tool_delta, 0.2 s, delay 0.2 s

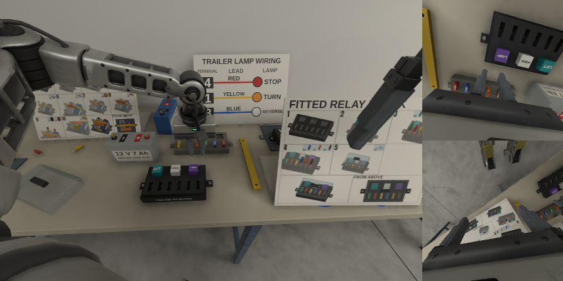R 231 122 117, 0 100 0, -94 0 35, 110. L -45 361 341, 0 100 -1, -100 0 -4, 25. Base. Camera 449, 0 68 73, 100 0 0

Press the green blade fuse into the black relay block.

R500500500 L422475506500500500491 B500500500
